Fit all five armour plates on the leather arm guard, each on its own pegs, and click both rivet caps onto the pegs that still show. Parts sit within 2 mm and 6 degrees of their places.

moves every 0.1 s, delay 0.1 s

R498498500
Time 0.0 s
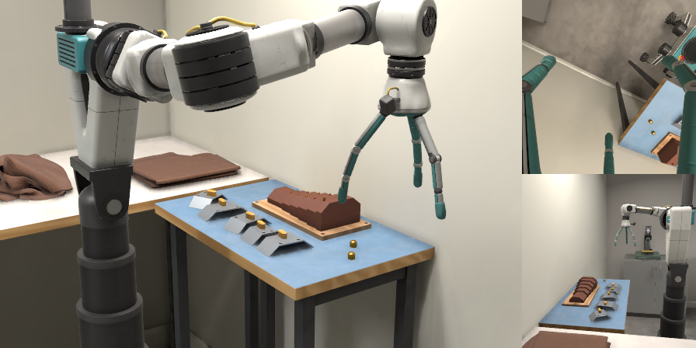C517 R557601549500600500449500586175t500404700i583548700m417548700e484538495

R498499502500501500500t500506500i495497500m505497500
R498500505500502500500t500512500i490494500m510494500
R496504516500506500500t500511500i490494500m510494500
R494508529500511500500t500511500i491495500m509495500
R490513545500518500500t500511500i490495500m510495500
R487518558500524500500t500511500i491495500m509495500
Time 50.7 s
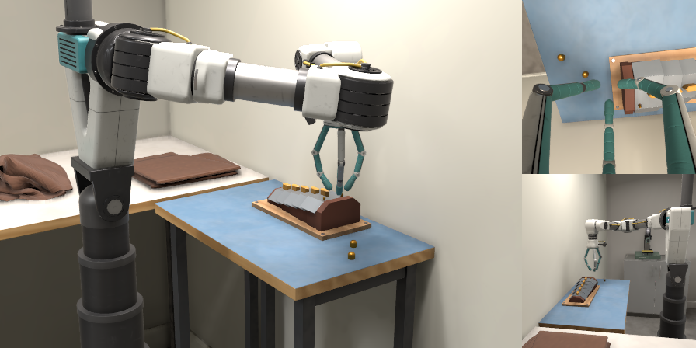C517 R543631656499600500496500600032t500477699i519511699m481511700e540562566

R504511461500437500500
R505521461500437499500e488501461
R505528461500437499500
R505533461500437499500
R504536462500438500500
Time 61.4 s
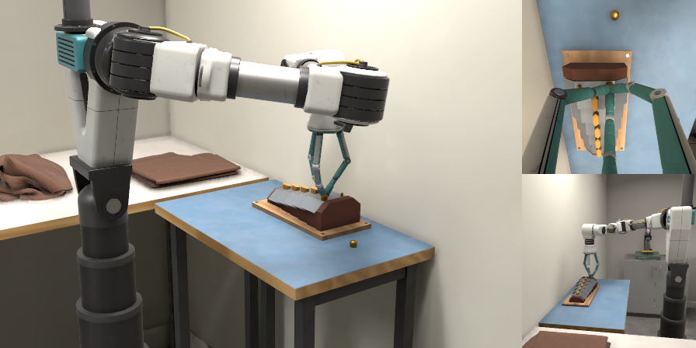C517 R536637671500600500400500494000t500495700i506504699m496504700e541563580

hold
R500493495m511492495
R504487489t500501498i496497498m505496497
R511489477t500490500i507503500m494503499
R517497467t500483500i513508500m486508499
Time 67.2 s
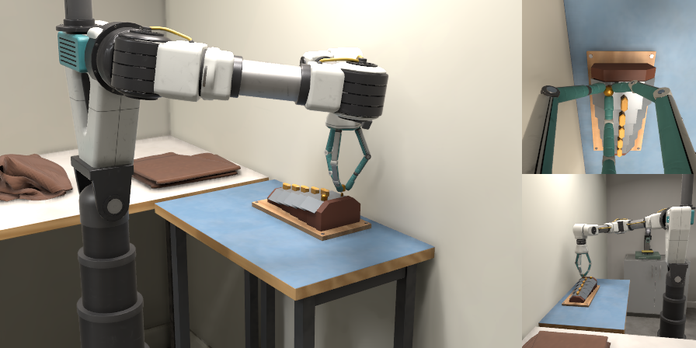C517 R547637678500600500400500494011t500487698i510506699m490506699e542563587

R498502501
R498503501t500504499i493495497m507497498
R498504500
R498506500
R498506500
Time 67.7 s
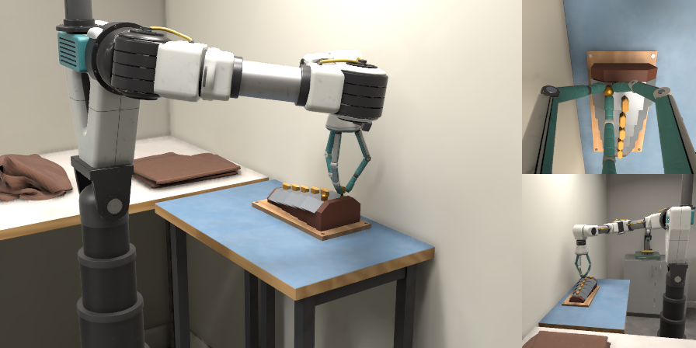C517 R547639678500600500400500494012t500487699i510506699m490506699e541563587

hold
hold
hold
hold
Rt500502500i496498499m504498499
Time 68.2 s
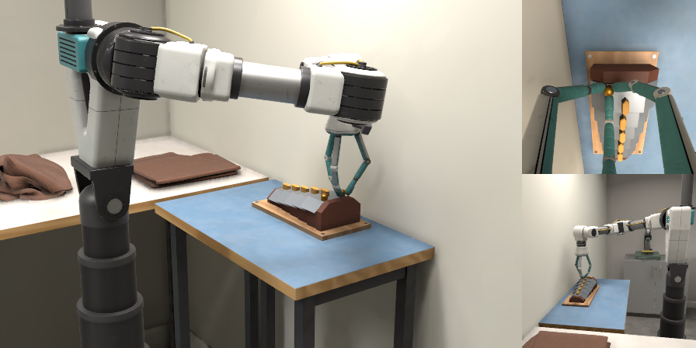C517 R547640678500600500400500494012t500487699i510506699m490506699e541564587

Rt500501500i500500501m500500501
Rt500499500i501500500m499501500
Rt500498500i501501500m499501500
Rt500497499i502501499m498501499
R499498500t500497500m498501500
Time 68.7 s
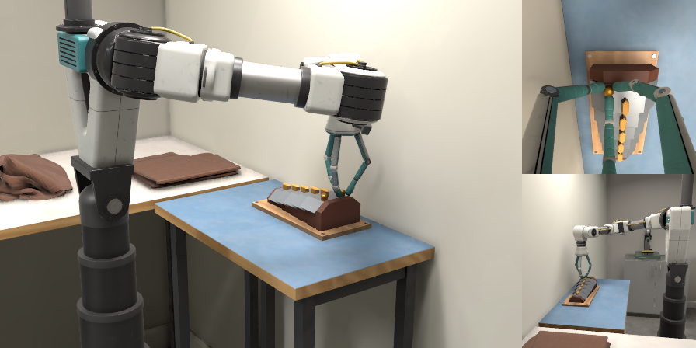C517 R547641678500600500400500494015t500485699i512507699m488507699e541564587

Ri503502500m497502500
Rm497501500
Rm498501500
R499498501i502501500
R499496501
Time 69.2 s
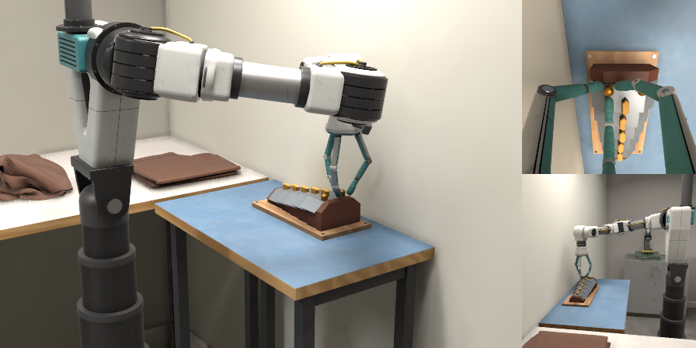C517 R547640678500600500400500494022t500483699i514509699m485509699e541564587

R499493500
R498490500
R498488500t500499500
R498488500
hold
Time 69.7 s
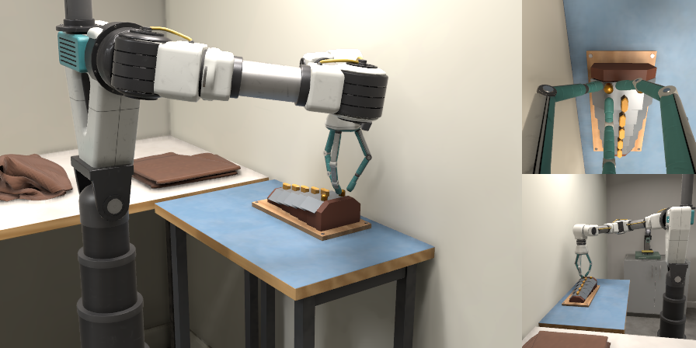C517 R547638678500600500400500494023t500482699i516510699m485509699e541563587

hold
hold
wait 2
R499499501t500504500i497498500m503498500
hold
R499500501t500504500i497498500m503498500
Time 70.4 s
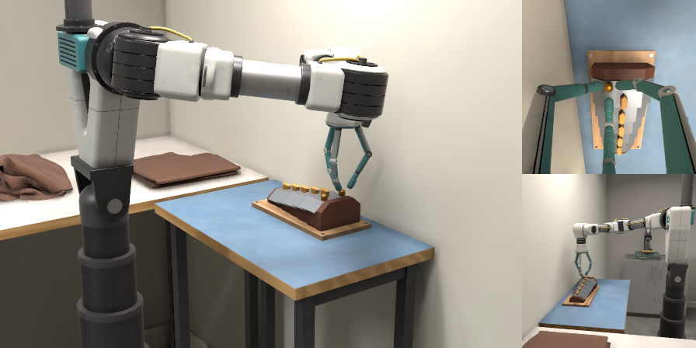C517 R547636678500600500400500494022t500483699i515509699m485509699e542562587

Rt500504500i497498500m503498500
Ri497498500m503498500
Rt500504500i497498500m504498500
R498500500t500504500i497498500m504498500
Ri497498500m504498500
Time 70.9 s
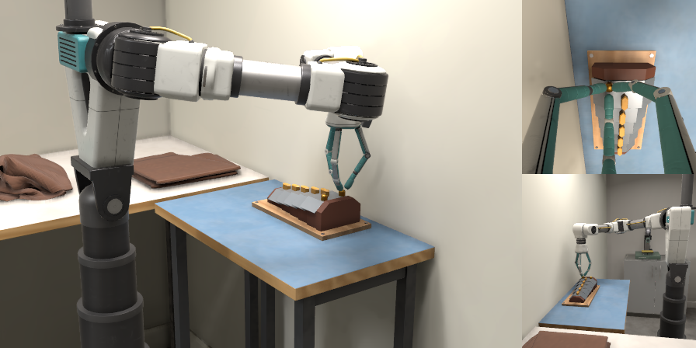C517 R547637678500600500400500494009t500489699i510506699m491505699e542562587

Rt500504500i497498500m504498500
R499501500i497498500m504498500
R499505500t500504500i497498500m504498500e500500498
R499509500t500504500i496498500
R499513500t500500501i499500500m500499500
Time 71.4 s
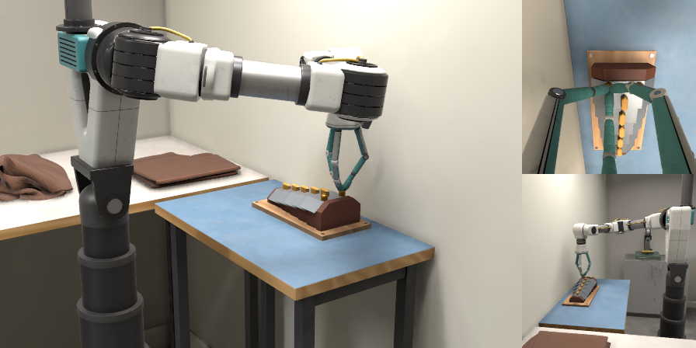C517 R547637678500600500400500494000t500494699i507504699m495504700e542563587

R499517500t500507497i491495496m509494496
R499521500
R499522500
R499523500
R499521500
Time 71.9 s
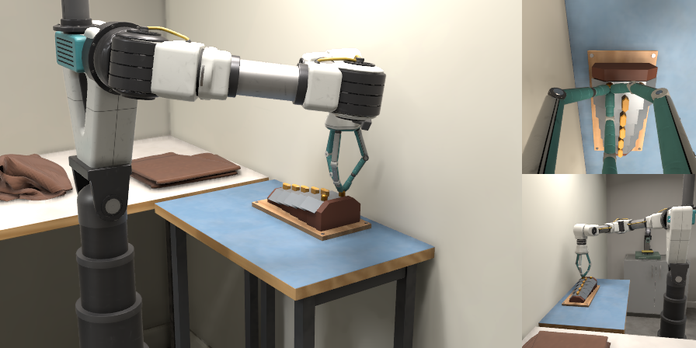C517 R547638679501600501400501494001t500495699i507505698m495505698e541563587

R498516500
R498510500
R498504500
R498499500
R498498500
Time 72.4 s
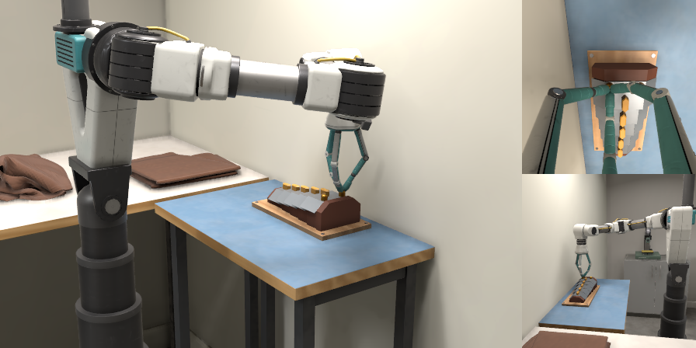C517 R547638679501600500400501494001t500494699i507504698m495504698e541563587

hold
hold
hold
R494491498t500502498i494496497m505495497
R487482495t500488501i507504500m492503500
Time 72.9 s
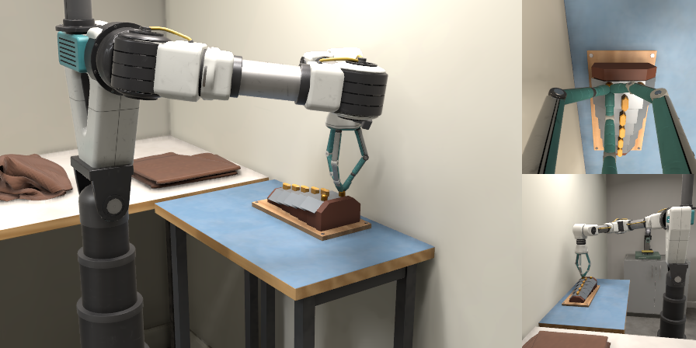C517 R547637679500600500400500494000t500495699i507504699m496504699e542562587

R473475489t500477501i522513501m477512501
R457475483t500470501i526516501m473516501e502488481
R444482478m481511500
R437490475t500491500
R434496474i502501500
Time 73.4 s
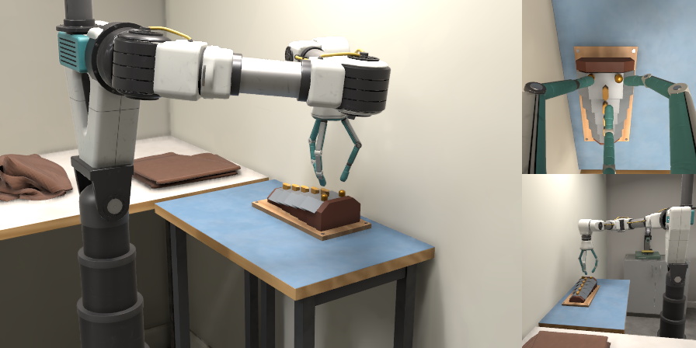C517 R536630674501600500400501494058t500464700i531518699m470518700e542559583

R433501473
R435504474
R439507475500500501500
R452508481
R467507487
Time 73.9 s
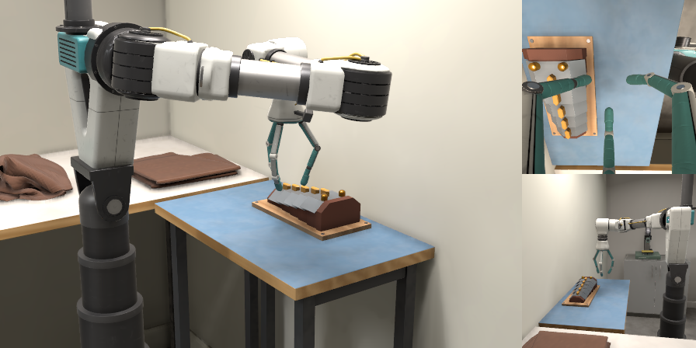C517 R511630664501600500400501494063t500462700i533519699m468519700e542561578

R481504493
hold
hold
hold
hold
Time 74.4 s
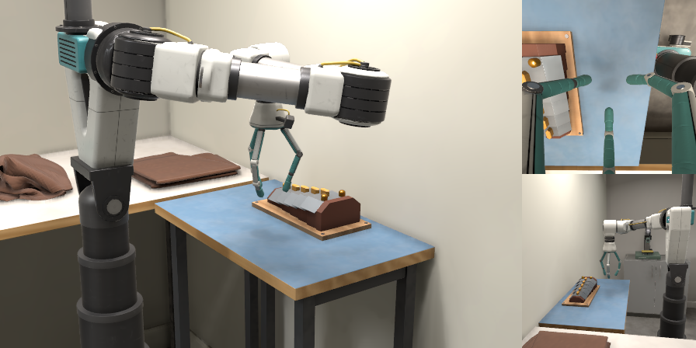C517 R503632661500600501400500494063t500462700i533519699m467519700e541563578

hold
hold
hold
hold
hold
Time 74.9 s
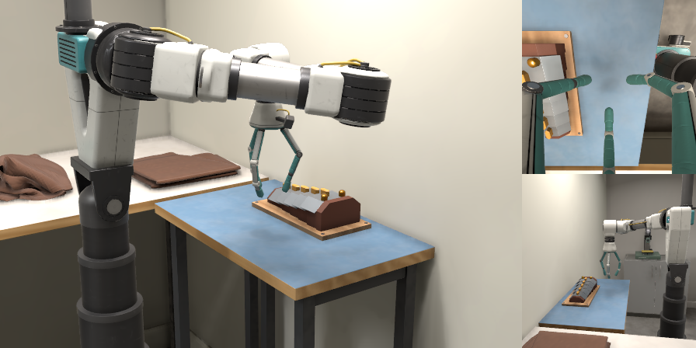C517 R503633661500600500400500494063t500462700i533519699m467519700e541563578

hold
hold
hold
hold
hold
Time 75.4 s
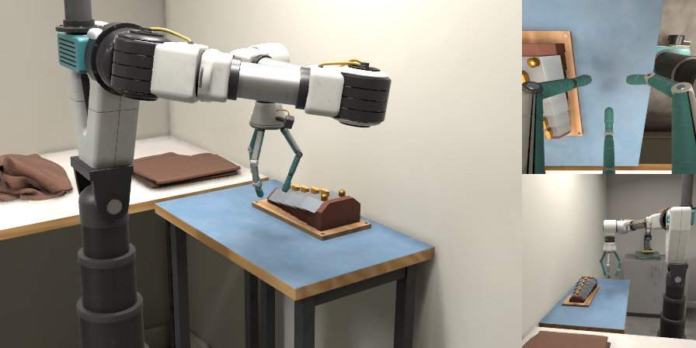C517 R503633661500600500400500494063t500462700i533519699m467519700e541563578

done
